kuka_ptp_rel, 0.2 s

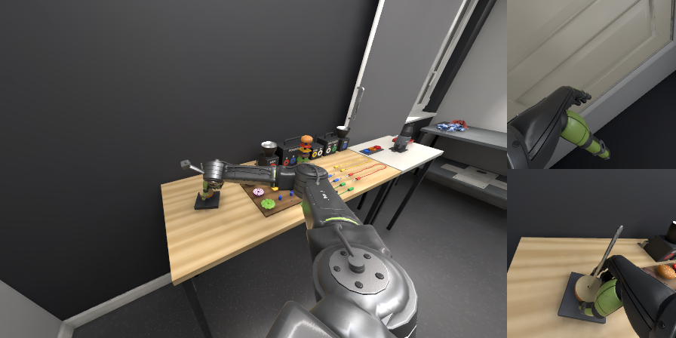R joints 71 60 -74 93 41 -71 103, 601 -383 54, 32 20 -93, 56 -83 2, 34, tips 16 13 124, 16 78 125, 7 45 62, -10 42 56, -22 41 51. L joints 60 30 -9 140 -4 -103 109, 453 289 475, 96 -25 12, -23 -96 -15, 96, tips 15 12 123, 21 -106 124, 4 -106 125, -13 -107 122, -28 -104 102. Torso joints 376. Base. Head -50 31. Camera 79 -70 519, 55 -66 -52, -77 -64 0

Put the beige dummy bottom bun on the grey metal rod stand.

R: PTP_REL {A1 0.14, A2 0.34, A3 0.18, A4 0.37, A5 0.23, A6 -0.23, A7 -0.18}
R: GRIP(19.1)
R: SET_thumb({thumb_x -0.4, thumb_y -10.9, thumb_z 1.1})
R: SET_index({index_x -1.2, index_y 11.4, index_z 2.2})
R: SET_ring({ring_x 0.5, ring_y 1.5, ring_z -0.6})
